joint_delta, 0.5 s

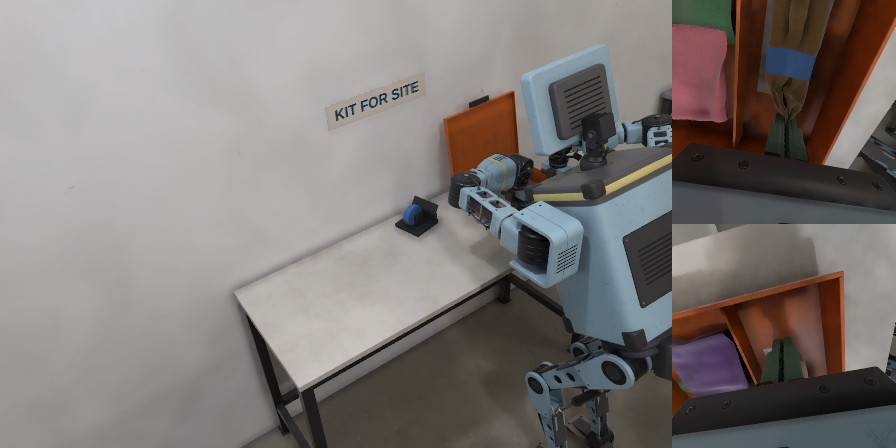R joints 118 58 -100 110 -93 81 -41, 477 -300 50, 0 0 -100, -100 -5 0, 3. L joints 117 -1 -98 83 -90 82 -4, 460 -80 51, 1 1 -100, -100 -3 -1, 3. Torso joints 400. Base. Camera -715 1165 1213, 76 -33 -56, -48 -87 -13

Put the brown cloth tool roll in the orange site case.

R483498496494486485498500 L487500490497488488499501 B500500500
